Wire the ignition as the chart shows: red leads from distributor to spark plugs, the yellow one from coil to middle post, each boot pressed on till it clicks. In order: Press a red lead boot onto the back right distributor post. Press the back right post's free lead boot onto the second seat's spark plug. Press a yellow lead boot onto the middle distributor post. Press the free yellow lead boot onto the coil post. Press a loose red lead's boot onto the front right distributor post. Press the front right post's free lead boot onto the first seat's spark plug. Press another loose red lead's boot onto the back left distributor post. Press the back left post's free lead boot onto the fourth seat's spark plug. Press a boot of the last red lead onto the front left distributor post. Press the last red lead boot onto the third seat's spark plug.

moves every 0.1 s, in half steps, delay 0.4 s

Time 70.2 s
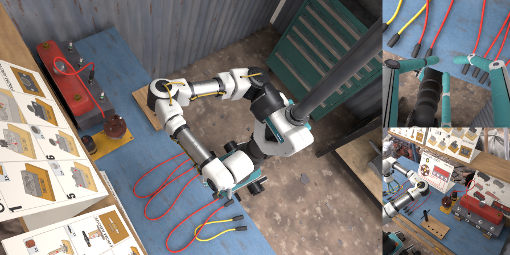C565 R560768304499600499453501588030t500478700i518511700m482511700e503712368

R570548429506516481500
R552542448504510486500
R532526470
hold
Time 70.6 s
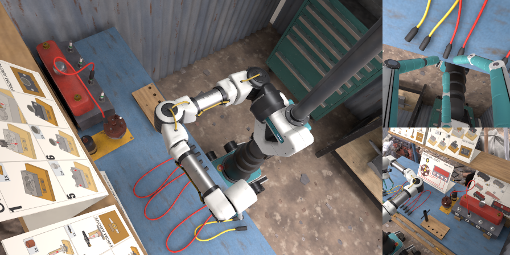C565 R578773287520598507466500594030t500478700i518511700m482511700e510719351

R507504495
hold
hold
hold
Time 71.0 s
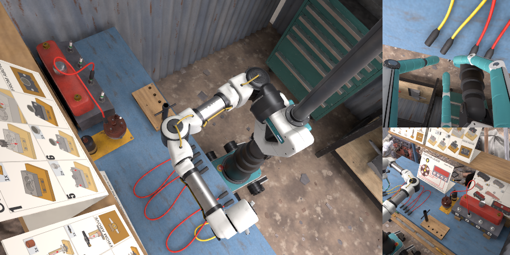C565 R588780277530595509473500596030t500478700i518511700m482511700e516726342

hold
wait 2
R503500501
hold
hold
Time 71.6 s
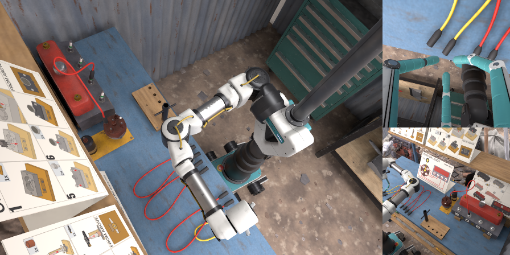C565 R588780277530595508473500596030t500478700i518511700m482511700e516727342

hold
R498518501497502497500t500498500i502501500m498501500
R495538504493502492500
R491562505491504486500t500499500
R489574506488504485500
R491580505489504487500
R495580504490502491500
R499564503494502494500
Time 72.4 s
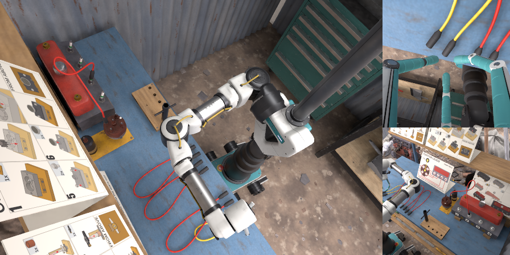C565 R588782277531595507474501596032t500477700i519512700m481511700e515729344

R503546501497500497500
R504524499
hold
R506510498i506502503
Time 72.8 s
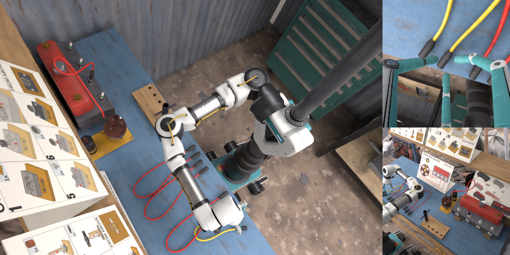C565 R587795277539592500476510597034t500476700i520512700m480512700e511740351

Ri508503504
Ri510504505
Ri512505505
Rt500505500i503500504m504497500
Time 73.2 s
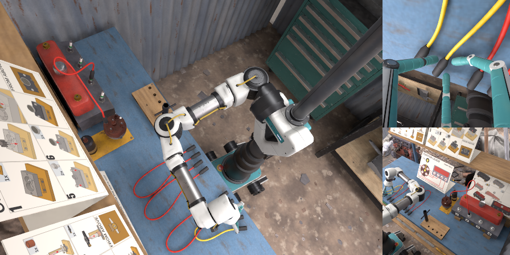C565 R586800277540591498477512596030t500476700i514509696m480512700e511744353

Ri502500503
Rt500505500i501499503m505498500
Rt500500499i501499503m505498500
Rt500499500i501499503m505498500
Ri506502502m504497500
Ri507503502m504497500
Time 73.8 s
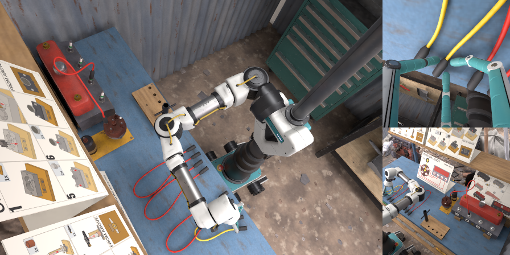C565 R586800277540592499477512596024t500479700i512508697m482510700e511744353

Ri504501502m501499500
Rt500513496i489492497m514491494
Rt500525491i475484489m528483485
Rt500533486i466479481m537477478
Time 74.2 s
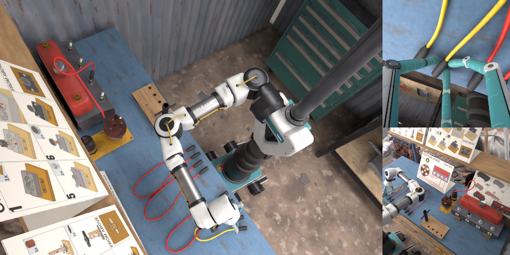C565 R586801277540591499477512596017t500479700i508506697m488507700e511744353

Rt500533486m530478481
R504488501i470479481m529477482
R509464501501500502500t500531487m528477482
R513430502499500504500t500528489i474480484m525478485
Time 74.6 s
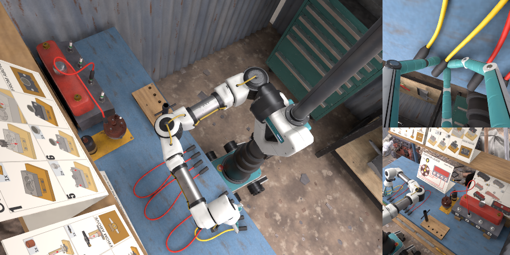C565 R587801277541591499477512596009t500481699i505505697m495506698e511744353

R518398502498500507500t500521492i482484490m517482490
R520378502498500511500t500522492i482483490
R520368502499502515500m517482490
R518364504498502520500t500524492i482484490
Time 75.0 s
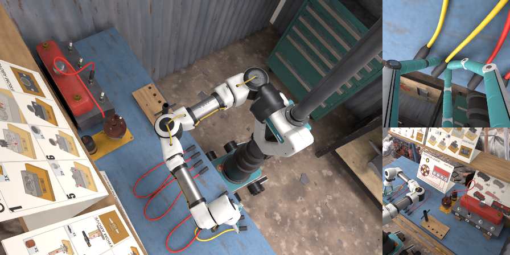C565 R587800277540591499477512596008t500482698i504505696m496506697e511743353

R517362507497502522500
R512362509495502527500i483483490m516482491
R503364514494502532500
R489370523495502534500
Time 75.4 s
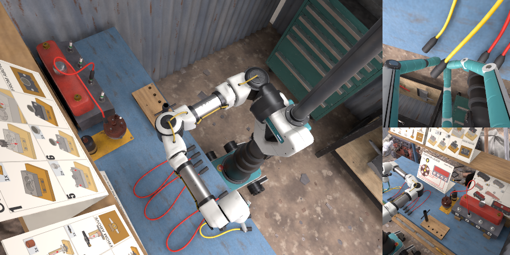C565 R589782277535593497476512596008t500481698i504504696m495505697e511731349

R473378533496502535500
R454390544494502538500t500524491i483482490m516481491e513384542
R436406554494504538500t500525491i484482490m515481491e508374571
R422420561494504536500t500528489i480480487m519479488e502384590
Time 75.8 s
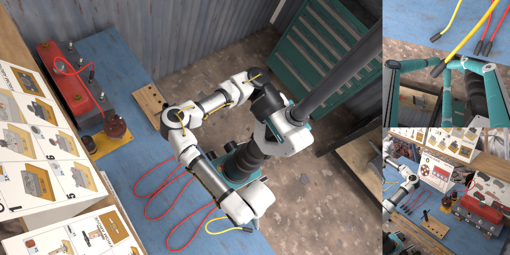C565 R589759279521598494476511596008t500481699i504504696m495505697e515711345

R413432567496504535500t500527490i483481489m517481490e503390605
R407444569497502533500t500526490i485482490m515482491e498414609
R404452570497502533500e500424614
R404462572495502534500m514482491e501436616
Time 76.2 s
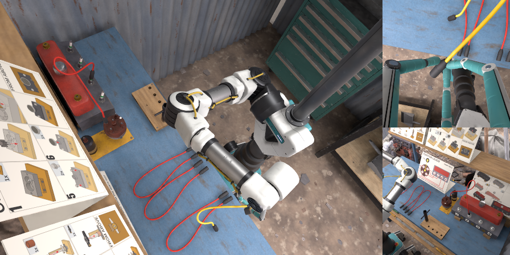C565 R581741285501600491475509596008t500481699i503504696m494505698e518691350

R402468572495502534500e497454613
R401478573495502534500e494472610
R396486572497504533500e501472616
R396492572497504533500e501480618
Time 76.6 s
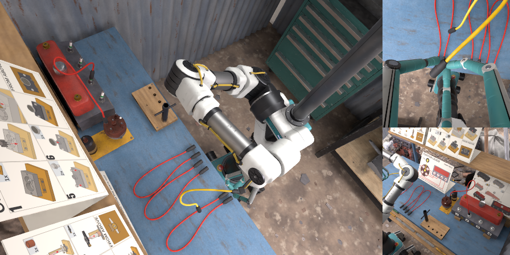C565 R564731296481598488475507597008t500481699i503504696m494505698e518674368

R399494574497504533500t501529489i484480489m515481491e498492615
R399498576495502534500
R397500574495502534500
R397502574495502534500t501527490i486481490m512482492
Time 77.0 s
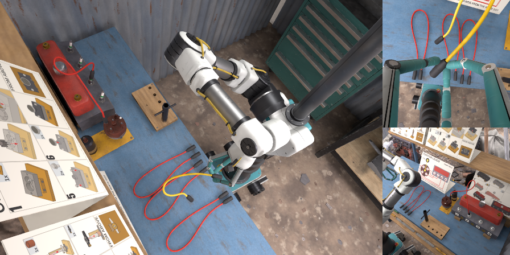C565 R546727308463592485475506597008t500481699i503504696m494504698e517668388

R397502574495504534500t501530488i482479488m516479490
R397502574497504533500t501527489i486481490m512482492e497540607
R397504574497504533500t501529489i483479488m516480490e500546610
R396506572497504533500t501527490i487481491m511482493e503552611
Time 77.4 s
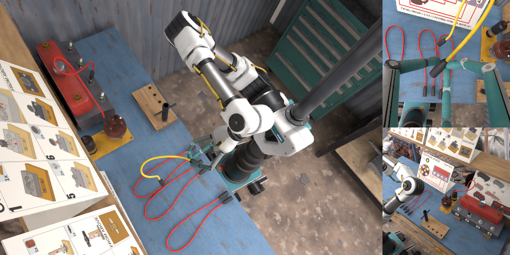C565 R527726320447583483476504597008t500481699i503504696m494504698e517668406

R396508572495504534500e507560612
R396512572495502534500
R397518574495502534500t501531487i484478488m515480490
R399524574496502531500t501534486i480476486m519478488
